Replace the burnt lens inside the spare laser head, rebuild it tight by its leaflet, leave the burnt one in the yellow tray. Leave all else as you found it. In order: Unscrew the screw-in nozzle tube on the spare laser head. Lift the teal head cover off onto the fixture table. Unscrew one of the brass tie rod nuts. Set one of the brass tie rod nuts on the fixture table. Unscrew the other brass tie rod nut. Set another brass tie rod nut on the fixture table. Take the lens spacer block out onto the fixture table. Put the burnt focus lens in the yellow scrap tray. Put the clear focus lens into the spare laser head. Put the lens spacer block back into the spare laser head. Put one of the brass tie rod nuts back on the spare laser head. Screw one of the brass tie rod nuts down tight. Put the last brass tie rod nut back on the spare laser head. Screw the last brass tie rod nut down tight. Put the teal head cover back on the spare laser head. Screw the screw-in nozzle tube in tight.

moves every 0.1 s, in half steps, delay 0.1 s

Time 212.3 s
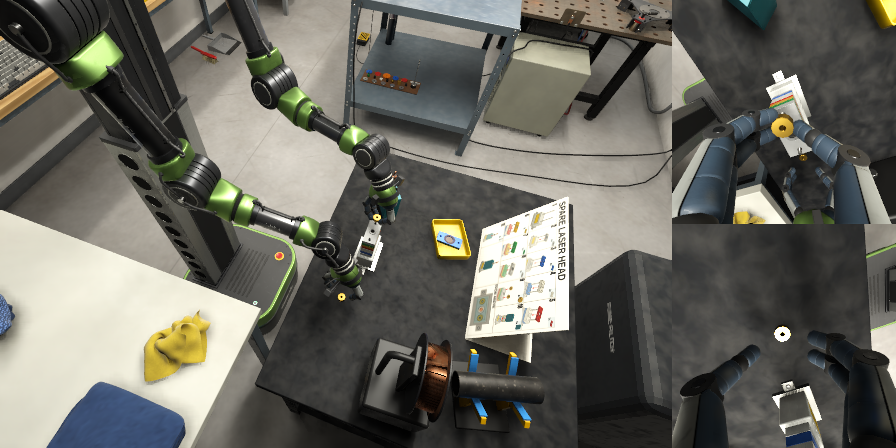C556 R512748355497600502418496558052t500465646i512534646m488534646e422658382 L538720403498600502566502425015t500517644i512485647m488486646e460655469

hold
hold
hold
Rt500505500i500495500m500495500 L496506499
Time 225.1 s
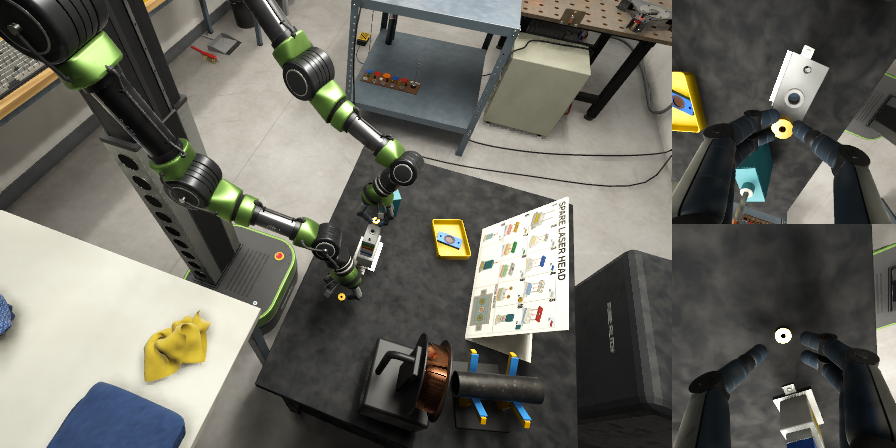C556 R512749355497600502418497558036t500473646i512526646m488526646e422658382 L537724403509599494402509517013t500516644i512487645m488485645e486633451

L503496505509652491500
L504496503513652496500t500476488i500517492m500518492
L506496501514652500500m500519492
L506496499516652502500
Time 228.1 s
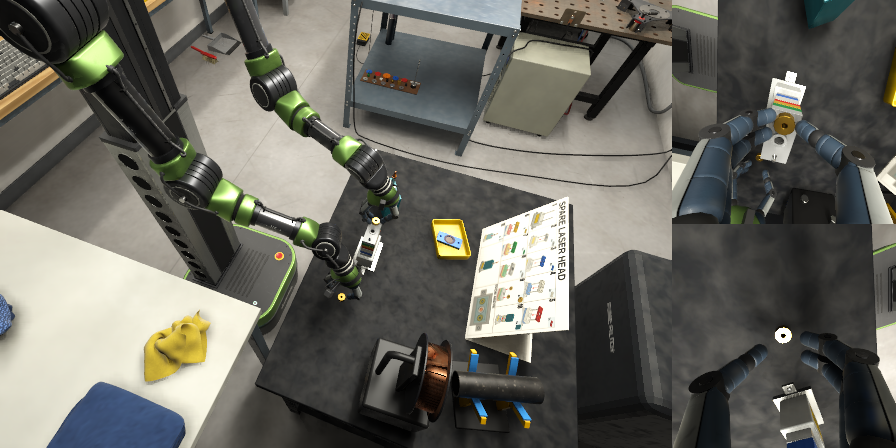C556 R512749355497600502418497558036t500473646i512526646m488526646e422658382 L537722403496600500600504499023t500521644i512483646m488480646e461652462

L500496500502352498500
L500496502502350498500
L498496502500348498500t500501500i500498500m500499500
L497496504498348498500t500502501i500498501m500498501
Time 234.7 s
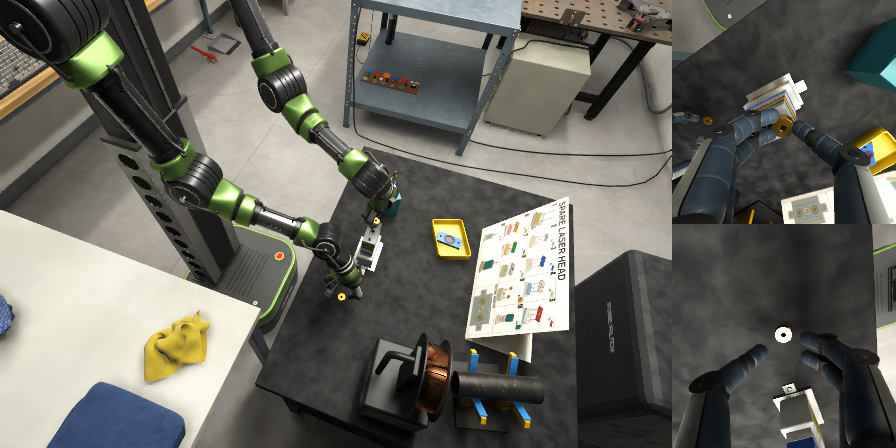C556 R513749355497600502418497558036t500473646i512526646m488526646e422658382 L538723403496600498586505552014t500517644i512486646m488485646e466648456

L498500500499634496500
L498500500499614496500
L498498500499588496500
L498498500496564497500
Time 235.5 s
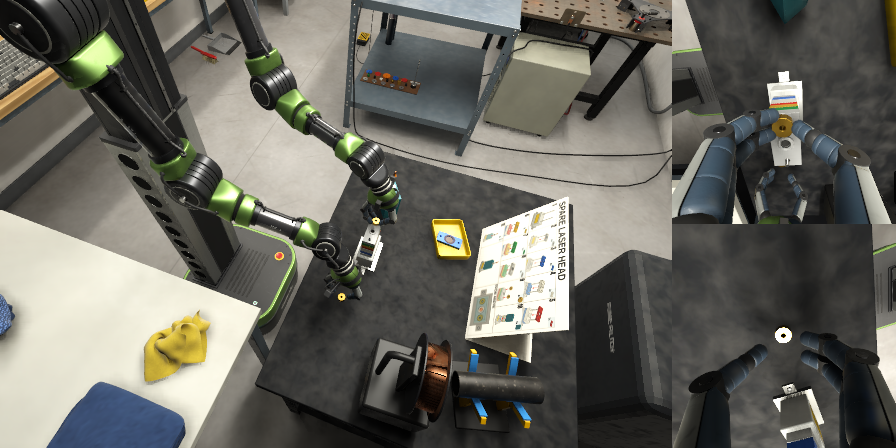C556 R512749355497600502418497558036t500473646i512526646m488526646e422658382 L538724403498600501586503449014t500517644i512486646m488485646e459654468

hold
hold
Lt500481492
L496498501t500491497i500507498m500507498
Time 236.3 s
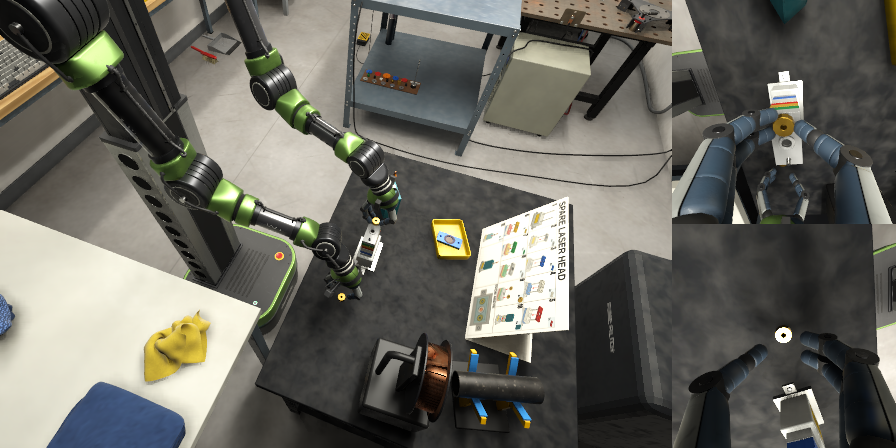C556 R513749355497600502418497558036t500473646i512526646m488526646e422658382 L538723403497600501586503449019t500520645i512484646m488483646e459655468

L498494502500444500500
L498494502500410500500t500502500m500498500
L500496502500386500500t500501500
L500498502500366500500
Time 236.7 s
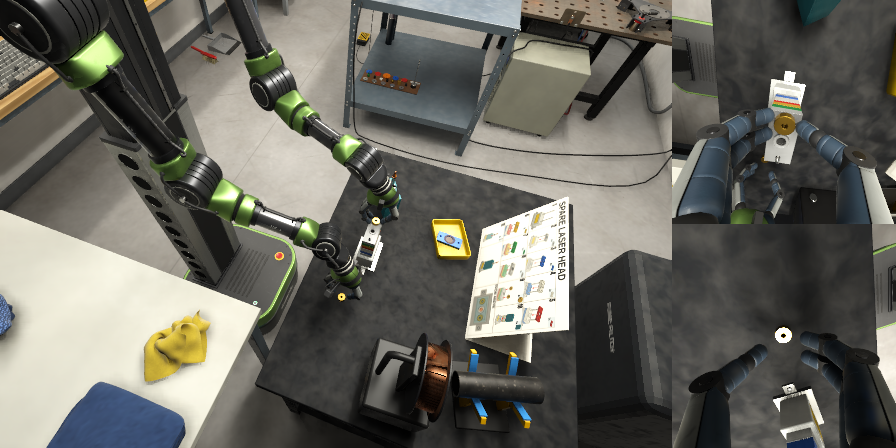C556 R512749355497600502418497558036t500473646i512526646m488526646e422658382 L537723403496600500599504490024t500522644i512481646m488480646e460653465

L500498500500356498500
L500498500502352498500i500497500m500499500
L500496502502350498500m500498500
L500496502500348498500t500501501i500497501
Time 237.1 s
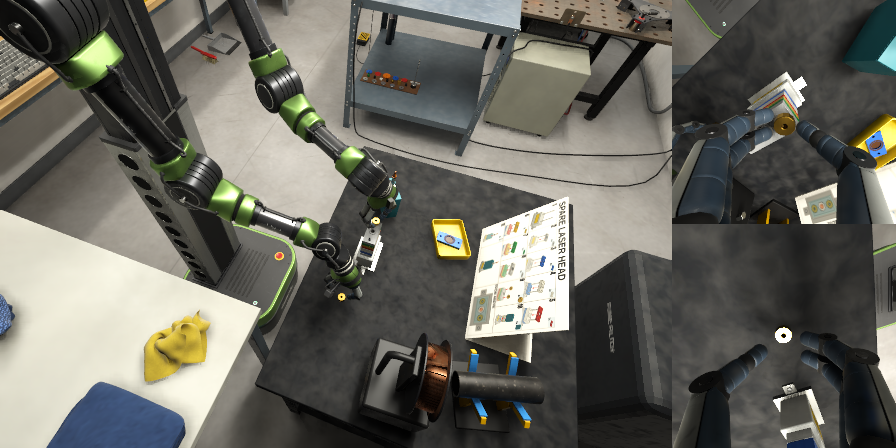C556 R513749355497600502418497558036t500473646i512526646m488526646e422658382 L538723403497600497580504559025t500522644i512480646m488480646e465649457

L497496504498348498500
L495496505494348499500t500501501m500499500
L495496505490350499500t500501501m500499501
L495496507488350498500
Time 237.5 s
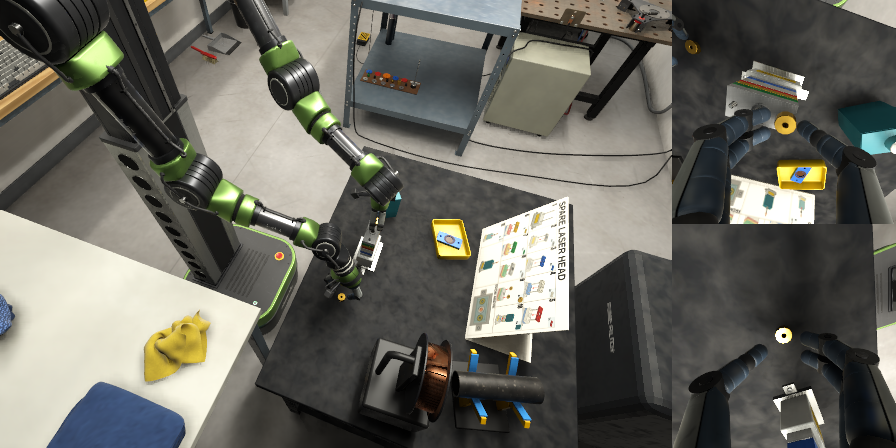C556 R513749355497600502418497558036t500473646i512526646m488526646e422658382 L538723403504600493494507600029t500523645i512477647m488478646e478635446

L493496505488350502500
L493496505489348507500
L495496503489348509500
L498496502492348511500
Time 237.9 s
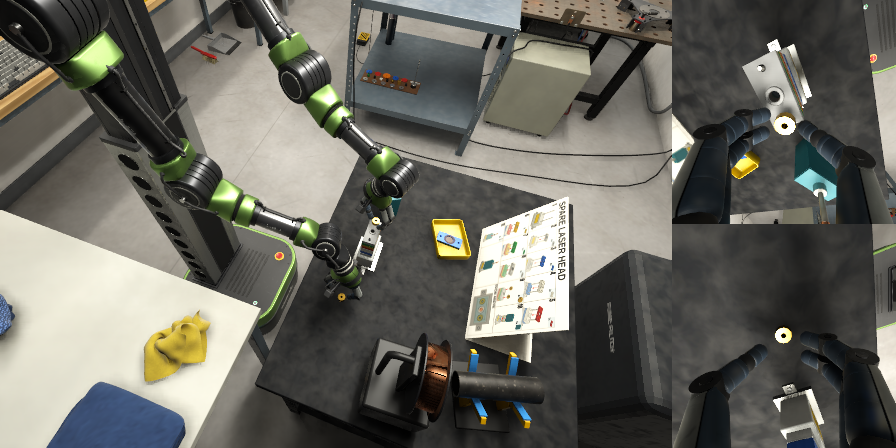C556 R512749355497600502418497558036t500473646i512526646m488526646e422658382 L538723403510599493427512567030t500524646i512477647m488477647e483632447

L498498502496350514500
L498496500498350516500
L498496500500350516500
L498496500498348512500
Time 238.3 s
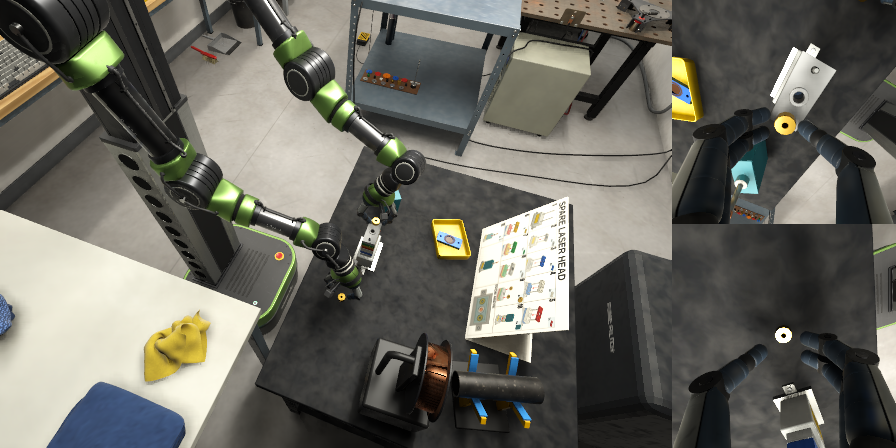C556 R513749355497600502418497558036t500473646i512526646m488526646e422658382 L538722403507600500401507486030t500524646i512477647m488477647e486634452

L498498500499348506500
L496498501498348502500
L496498499496348499500
L496498499496348497500
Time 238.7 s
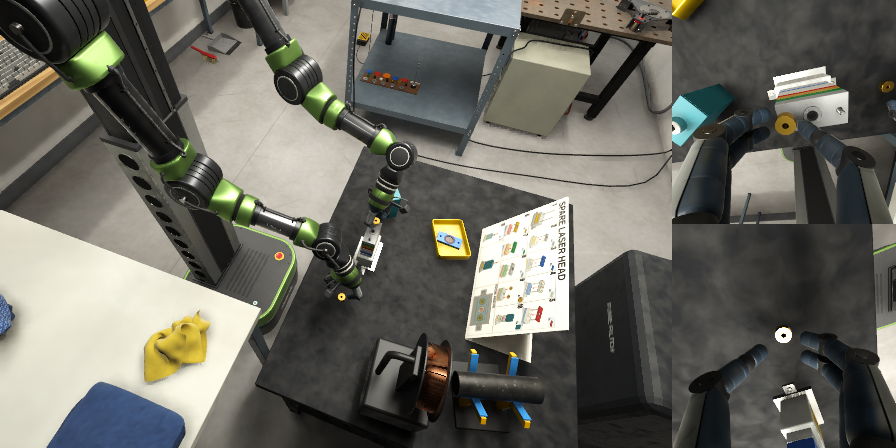C556 R512749355497600502418497558036t500473646i512526646m488526646e422658382 L538722403501600505458505409030t500524646i512477647m488477647e474647464

L498500500496350497500
L500500498496362497500
L500500498496380497500
L501500496497406495500
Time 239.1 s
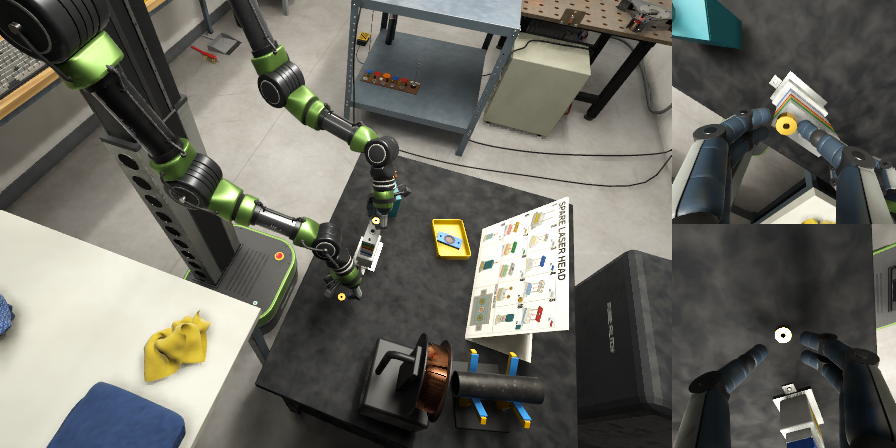C556 R512749355497600502418497558036t500473646i512526646m488526646e422658382 L537723403497600504530505405030t500524646i512477647m488477647e465652468

L500502498499430496500
L500502498499458496500
L498500500498478498500
hold
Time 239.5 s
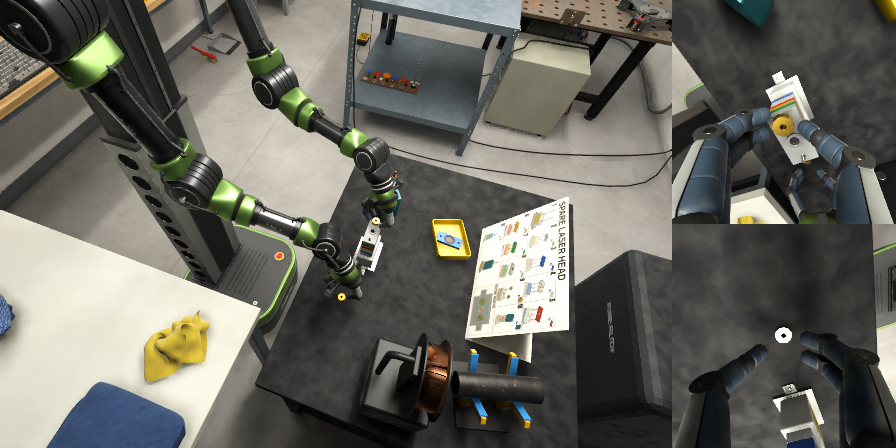C556 R513749355497600502418497558036t500473646i512526646m488526646e422658382 L538723403498600502565503424030t500524646i512477647m488477647e460654469

L498498502500498500500
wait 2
Lt500494500i500505500m500506500
hold
Lt500494500i500505500m500506500
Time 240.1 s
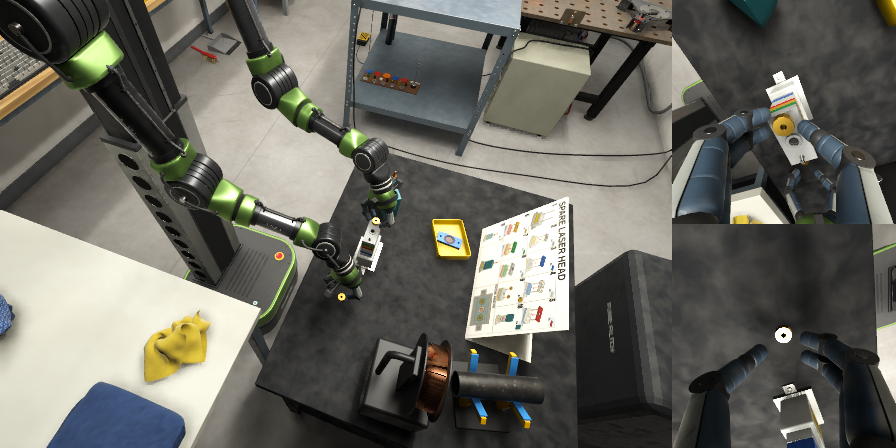C556 R513749355497600502418497558036t500473646i512526646m488526646e422658382 L538723403498600502566503425027t500523646i512478647m488478647e460654469

Lt500497499i500502499m500502499
Lt500490496i500507497m500507497
Lt500485493i500510496m500510495
L498498502500510500500t500484493i500510496m500511496
L497500504500536500500t500479490i500514494m500515494
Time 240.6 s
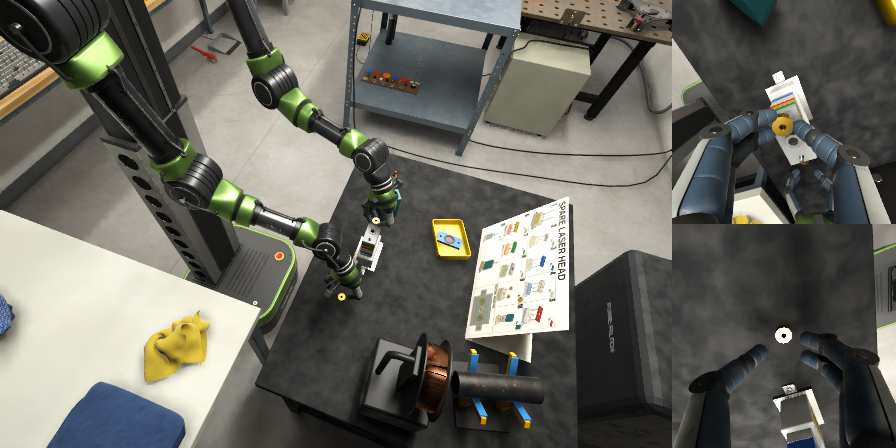C556 R513749355497600502418497558036t500473646i512526646m488526646e422658382 L538723403498600502565503424016t500517645i512484645m488485645e460654469

L497500504502566500500t500477488i500517493m500517493
L497500506502598500500t500475487i500519492m500518492
L497500506500622500500
L497498506498638500500
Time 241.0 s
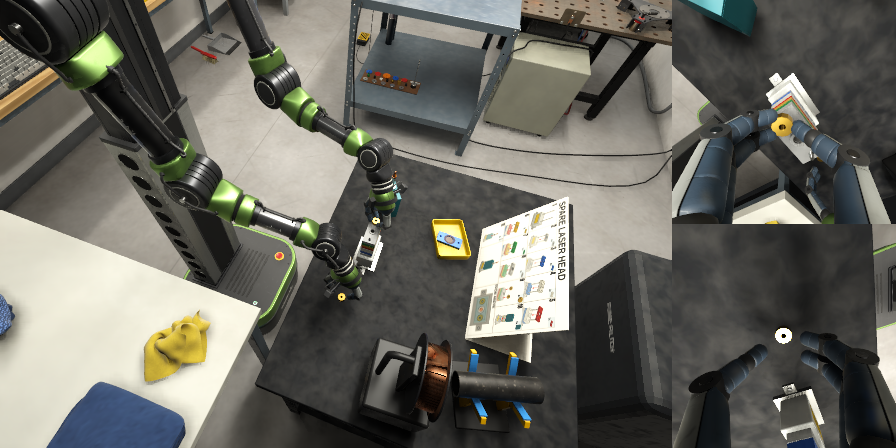C556 R512749355497600502418497558036t500473646i512526646m488526646e422658382 L538724403498600504540504408014t500516644i512485645m488486645e463653468

L499498506498648500500
L499498506498652502500
L499498506498652502500
L501498506498652500500
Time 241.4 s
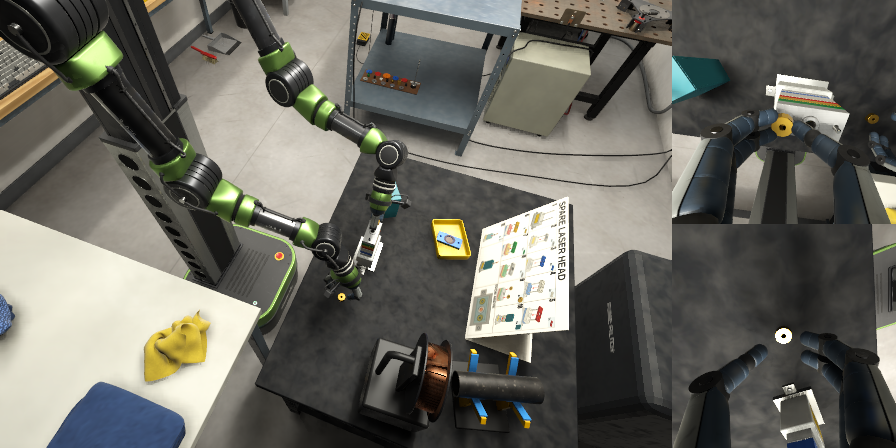C556 R512749355497600502418497558036t500473646i512526646m488526646e422658382 L537724403503600504449505414014t500516644i512485645m488486645e477645462

L501498506497652495500
L499498506497652494500m500517493
L499498506497652490500t500474487i500519492
L499496504500652488500
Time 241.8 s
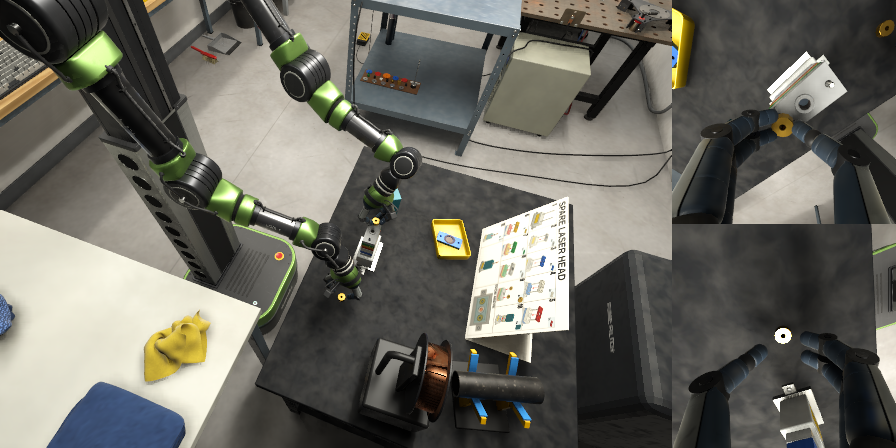C556 R512749355497600502418497558036t500473646i512526646m488526646e422658382 L537724403507600499404506473014t500516644i512485645m488486645e484636455

L499496504504652488500m500517493
L502496502508652489500
L502496502509652491500
L502496500513652496500
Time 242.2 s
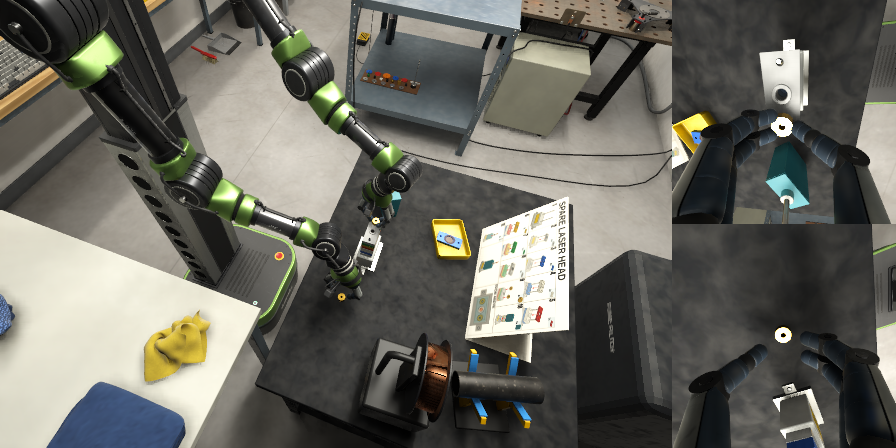C556 R513749355497600501418497558036t500473646i512526646m488526646e422658382 L537724404509599492419512557013t500516644i512485645m488486645e485631448

L502496500514652500500t500476488i500520491
L502496498516652504500
L500498498514652504500
L500498498510652501500
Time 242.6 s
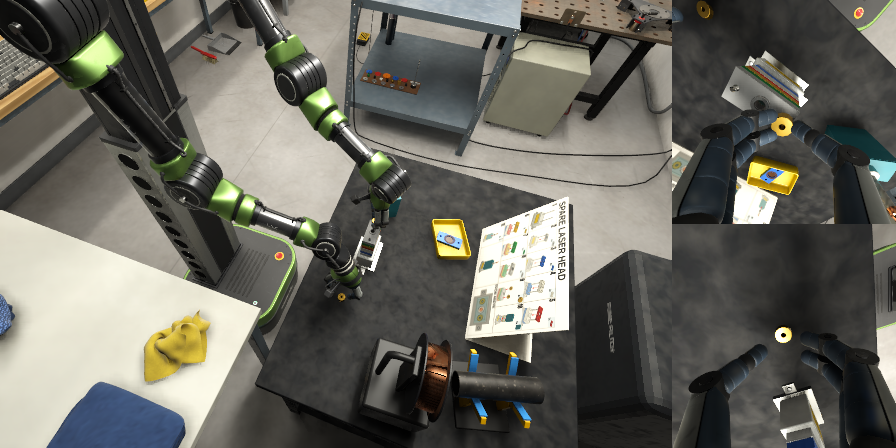C556 R513749355497600502418497558036t500473646i512526646m488526646e422658382 L538724404502600493493507599013t500516644i512485645m488486645e480634445

L498498500504652499500t500477489m500516494
L498496500502654498500
L496498501500654498500
L496498501501654496500
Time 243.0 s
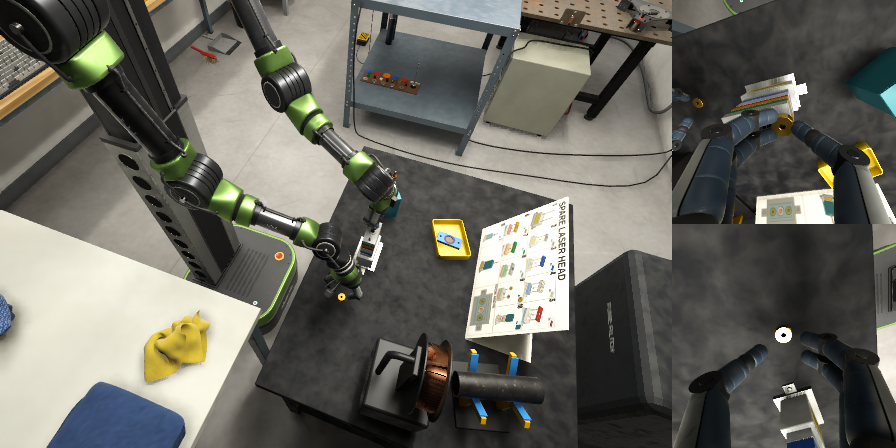C556 R513749355497600502418497558036t500473646i512526646m488526646e422658382 L538724403496600498579505560013t500516644i512485645m488486645e467647456

L496498501499648496500i500518492m500515494
L496496501499634496500
L497496504499614496500t500478490
L497496504499588496500m500514494
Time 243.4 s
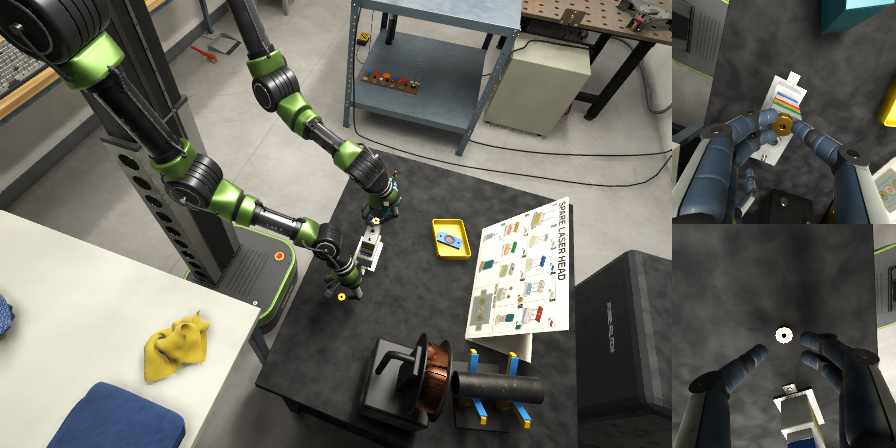C556 R513749355497600502418497558036t500473646i512526646m488526646e422658382 L538724403495600501599505490014t500516644i512485645m488486646e461653463

L497496504498562498500
L497496504498536498500t500479490i500517492
hold
hold
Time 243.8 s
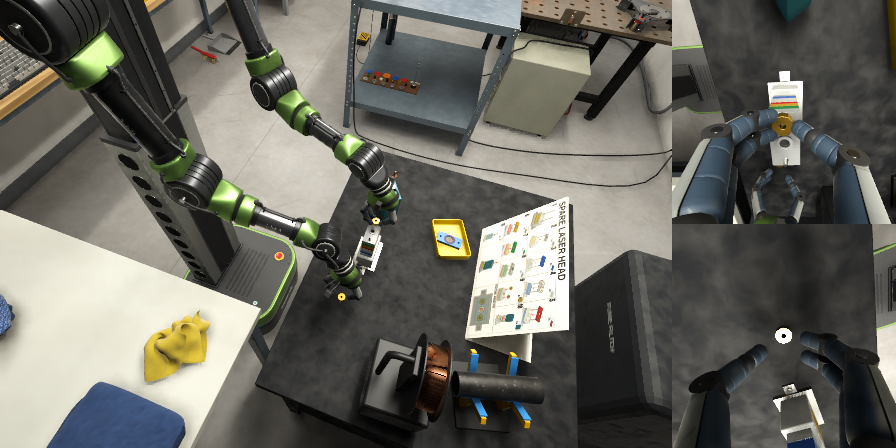C556 R512749355497600502418497558036t500473646i512526646m488526646e422658382 L538724403497600502586503450014t500517644i512485645m488486646e459654467

hold
L499496504500502500500t500480491i500516493m500513494
Lt500490496i500508497m500506497
L499494504t500501500i500500501m500500501
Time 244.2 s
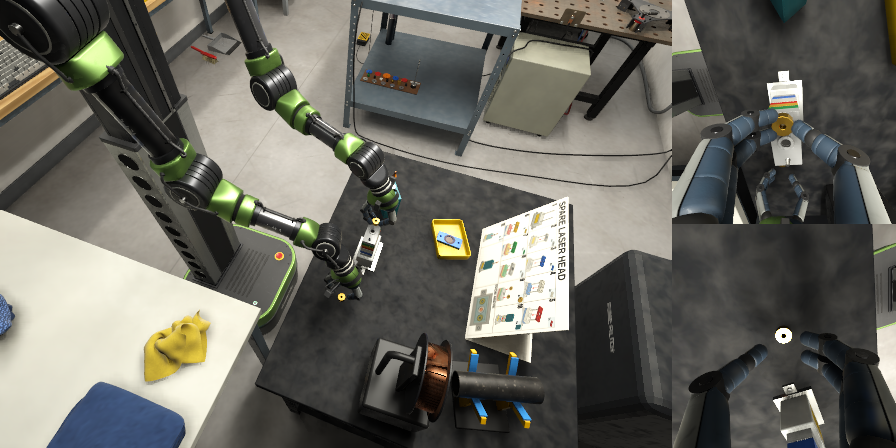C556 R512749355497600502418497558036t500473646i512526646m488526646e422658382 L538724403497600502586503448014t500517644i512485645m488486645e459654468

L499492506t500502500i500499500m500499500
L499492504500496500500t500502500i500498500m500498500
L499492504500474500500t500503499i500496499m500497499
L498492502500444500500t500502500i500497500
